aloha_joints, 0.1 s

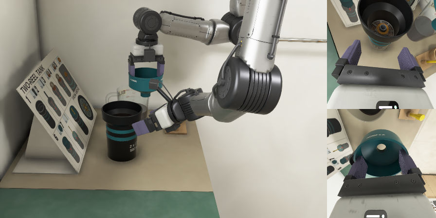R joints -5 9 -25 110 6 -102 96, 327 -132 242, 0 0 -100, -93 -36 0, 81. L joints 5 20 -76 84 -57 -44 92, 304 7 140, 78 -33 -53, -39 -92 0, 94. Torso joints 775. Base. Camera 195 1024 637, 6 -91 -40, -100 -8 4
[0.086, 0.352, -1.330, 1.471, -0.997, -0.770, 1.608, 1.00, -0.083, 0.150, -0.440, 1.916, 0.101, -1.780, 1.681, 0.86, 0.775, 0.000, 0.000, 0.000]

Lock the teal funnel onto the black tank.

[0.087, 0.352, -1.330, 1.468, -0.999, -0.767, 1.612, 1.00, 0.014, 0.123, -0.530, 1.855, 0.122, -1.801, 1.602, 1.00, 0.775, 0.000, 0.000, 0.000]
